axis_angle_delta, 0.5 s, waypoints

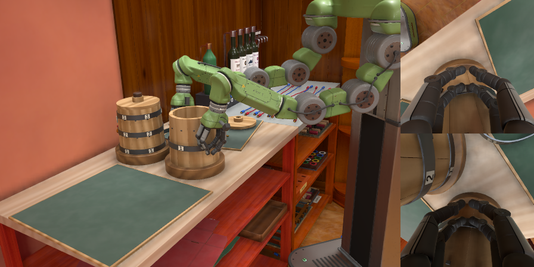R 692 -220 119, 16 19 -97, -97 -15 -19, 4, tips 18 -10 147, 18 10 146, -18 11 146, -18 -10 146. L 655 25 118, 21 -13 -97, 97 15 19, 5, tips 19 10 146, 18 -10 147, -18 -11 147, -18 11 147. Base. Camera 1033 1260 643, -26 -91 -34, -96 29 -5

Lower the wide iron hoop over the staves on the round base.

right position: 0.0 0.5 -1.1; rotation: 0.67 0.72 0.15 0.6; gripper: 0.5; thumb: 0.0 0.0 0.0; index: 0.0 0.0 0.0; middle: 0.0 -0.2 -0.1; ring: 0.0 0.1 0.0
left position: 0.0 -0.4 -0.9; rotation: -0.81 0.59 -0.03 0.8; gripper: 0.4; thumb: 0.0 0.1 0.0; index: 0.0 -0.1 0.0; middle: 0.0 0.1 0.0; ring: 0.0 0.0 0.0
base: 0.0 0.0 0.0
